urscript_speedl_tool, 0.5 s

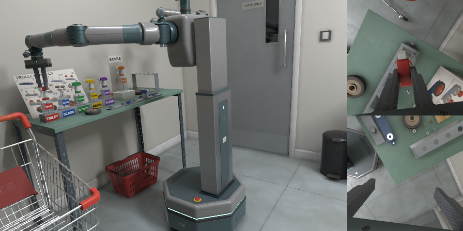R -83 4 2228, 0 100 0, -27 0 96, 125. L -766 187 1488, 0 100 0, -100 0 -1, 23. Base. Camera 1222, -2 26 96, 100 8 0

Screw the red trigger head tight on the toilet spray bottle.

speedl(in_tool([0.000, 0.000, 0.000, 0.00, 0.00, 0.00]), a=5) # right
rq_move(5) # right
speedl(in_tool([0.001, 0.000, 0.001, 0.00, 0.00, 2.09]), a=5) # left
rq_move(255) # left
set_base([0.000, 0.000, 0.000])
